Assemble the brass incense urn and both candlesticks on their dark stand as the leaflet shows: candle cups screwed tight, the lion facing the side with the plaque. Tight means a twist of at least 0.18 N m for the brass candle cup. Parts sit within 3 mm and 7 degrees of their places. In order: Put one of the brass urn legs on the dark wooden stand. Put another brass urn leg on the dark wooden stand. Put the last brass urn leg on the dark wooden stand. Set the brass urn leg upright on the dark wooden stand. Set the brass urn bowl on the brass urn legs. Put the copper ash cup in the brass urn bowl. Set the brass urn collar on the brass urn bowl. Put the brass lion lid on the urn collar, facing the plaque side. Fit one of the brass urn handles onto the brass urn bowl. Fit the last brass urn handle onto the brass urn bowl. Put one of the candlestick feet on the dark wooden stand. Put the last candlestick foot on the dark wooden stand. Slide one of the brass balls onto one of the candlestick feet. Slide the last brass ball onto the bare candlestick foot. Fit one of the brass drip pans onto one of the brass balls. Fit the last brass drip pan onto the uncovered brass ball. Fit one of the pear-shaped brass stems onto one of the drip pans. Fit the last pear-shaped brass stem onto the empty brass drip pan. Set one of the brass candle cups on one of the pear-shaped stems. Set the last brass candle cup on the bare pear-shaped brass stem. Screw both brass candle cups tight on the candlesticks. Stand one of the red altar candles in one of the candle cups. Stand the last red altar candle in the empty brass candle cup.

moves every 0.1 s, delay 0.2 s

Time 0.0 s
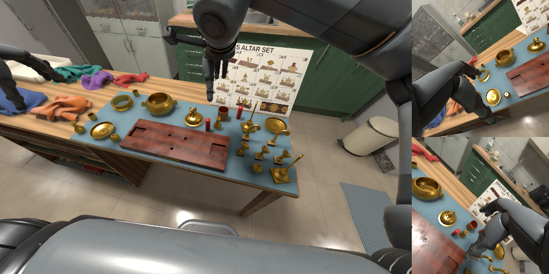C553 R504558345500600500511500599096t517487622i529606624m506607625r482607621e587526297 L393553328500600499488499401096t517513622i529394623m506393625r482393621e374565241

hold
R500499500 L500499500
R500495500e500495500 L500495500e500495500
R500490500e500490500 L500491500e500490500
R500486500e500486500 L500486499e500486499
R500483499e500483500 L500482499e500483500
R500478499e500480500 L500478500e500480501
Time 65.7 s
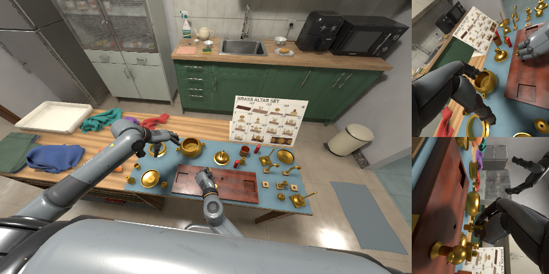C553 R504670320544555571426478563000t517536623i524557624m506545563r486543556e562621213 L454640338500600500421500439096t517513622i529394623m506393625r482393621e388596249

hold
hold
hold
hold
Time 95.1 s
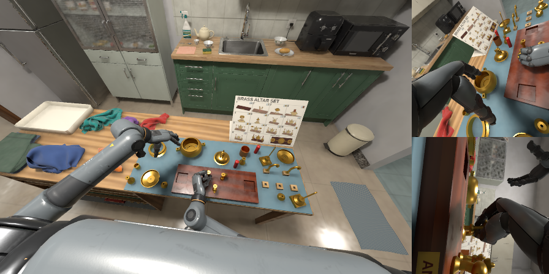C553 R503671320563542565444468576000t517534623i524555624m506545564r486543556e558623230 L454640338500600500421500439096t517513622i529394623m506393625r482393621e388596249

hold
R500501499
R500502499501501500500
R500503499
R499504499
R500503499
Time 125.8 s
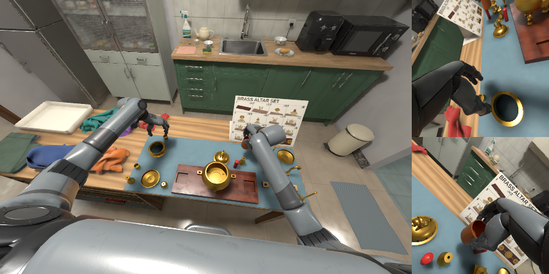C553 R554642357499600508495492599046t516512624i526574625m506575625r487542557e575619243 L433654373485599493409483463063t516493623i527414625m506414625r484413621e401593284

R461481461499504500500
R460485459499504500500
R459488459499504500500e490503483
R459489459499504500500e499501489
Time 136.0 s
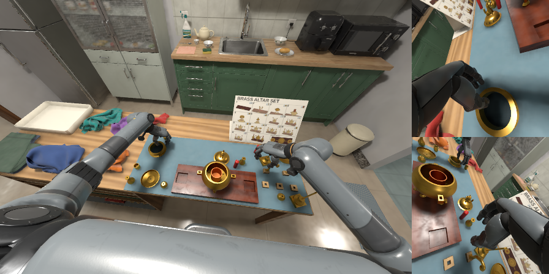C553 R568641324501600499437501578042t517518624i526576625m506576624r487540567e610598222 L433675370483598492408482466035t517479624i526428625m506428624r487460567e407598285

hold
hold
L500503500
L500506500
L500511500
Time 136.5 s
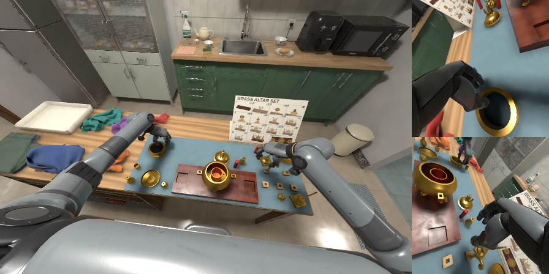C553 R568641324501600499437502577042t517518624i526576625m506576624r487540567e611597222 L433676370483598492408482466035t517479624i526428625m506428624r487460567e408598285

L500515500
L501516500
L501515500500500501500
L500511500
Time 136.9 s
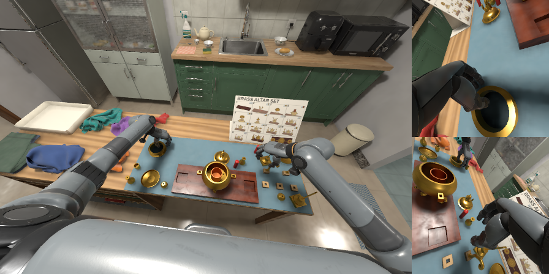C553 R568641324501600499437502577042t517518624i526576625m506576624r487540567e611597222 L433682370483598492408481466035t517479624i526428625m506428624r487460567e411599287

L500507499t500497500i500503500m500502500
Lt500494500i500505500m500505500
L500501500500501500500i500505500
Lt500495500i499505500m500505500
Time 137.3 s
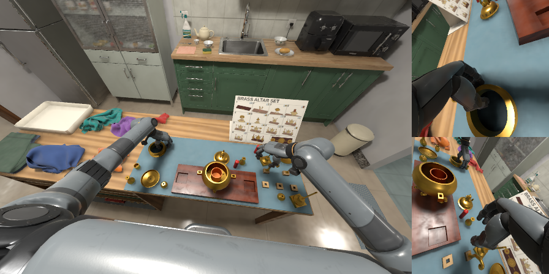C553 R568641324501600498437502577042t517518624i526576625m506576624r487540567e611597222 L433685370482598492408481466028t517475624i526431625m506431624r487460567e413600287

L500500500500500500500t500496500i499505500m500505500
Lt500496500i499505500m500505500
Lt500496500i499506500m500505500
Lt500495500i499506500m500499500
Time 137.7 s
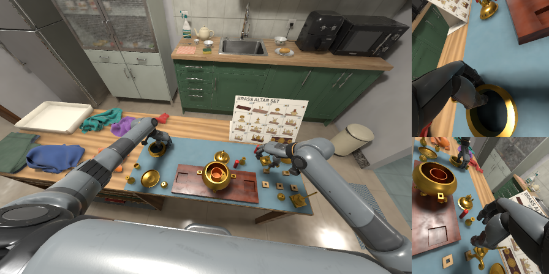C553 R568641324501600498437502577042t517518624i526576625m506576624r487540567e610597222 L433685370482598492408481466017t517470624i525437625m506436625r487460567e413600288

Lt500495500i499506500m500499500
Lt500495500
Lt500495500i500501499
Lt500495500
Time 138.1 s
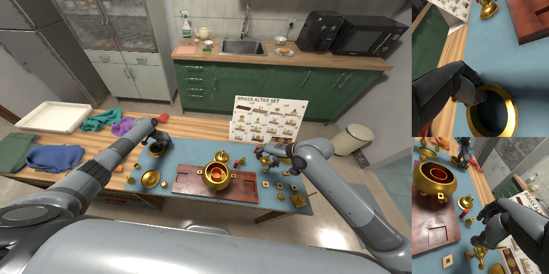C553 R568641324501600498437502577042t517518624i526576625m506576624r487540567e610597222 L433685370483598492408481466010t517465624i525441626m506435625r487460567e413600288

Lt500495500
Lt501491497i499508498m500505498r500500499
Lt502482492i499513496m500510496r500500497
Lt503475487i499518494m500513494
Lr500500497
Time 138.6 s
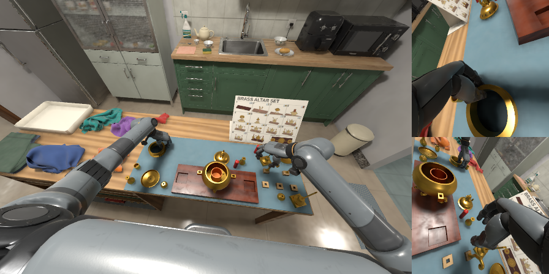C553 R568641324501600498437502577042t517518624i526576625m506576624r487540567e611597222 L433685370483598492408481466006t517461624i525441625m506436624r487460566e413600288

L500497500m500513494r500500497
L500494500t505476489r500500497
L500489501i499517493m500514494r500500497
L500486500
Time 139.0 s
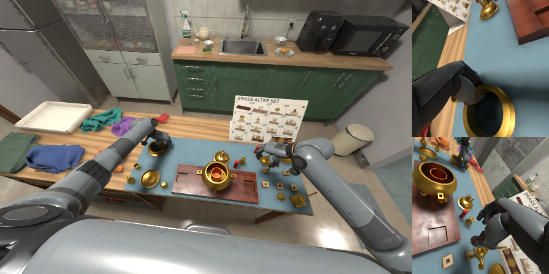C553 R568641324501600498437502577042t517518624i526576625m506576624r487540567e611597222 L433685370483598492408481466004t515459622i524442625m506436625r487460562e412600287

L500484500r500500497
L501487500
L501492500
Lr500499498
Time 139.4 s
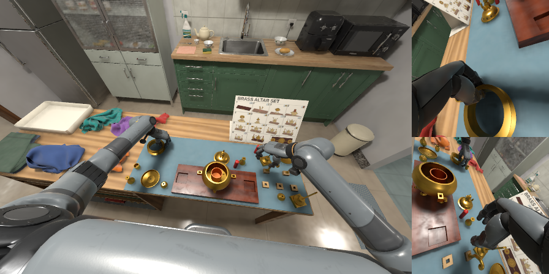C553 R568641324501600498437502577042t517518624i526576625m506576624r487540567e611597222 L433679370483598492408481466004t516459623i524442625m506436625r487460559e410599286

hold
hold
L506493496500497500500r500498499
L514487492500494500500
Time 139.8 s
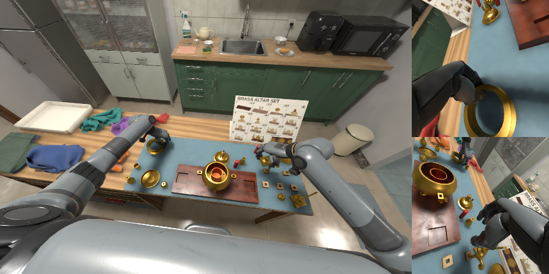C553 R568641324501600498437502577042t517518624i526576625m506576624r487540567e611597222 L433679370483598492408481466004t516459623i524442625m506436625r487459557e409599285

L524478486500491500500
L532471481501488500500
L537467477501485500500
L540465476501484499500
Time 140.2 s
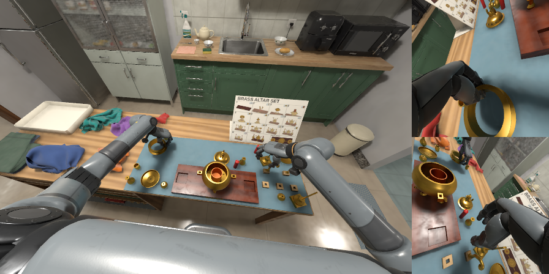C553 R568641324501600498437502577042t517518624i526576625m506576624r487540567e611597222 L443671364485598491413482454004t516459623i524442625m506437625r486457556e404601277

L541464476501484499500
L542465476501485499500
L542465476501485499500
L542465476501484499500t506477490
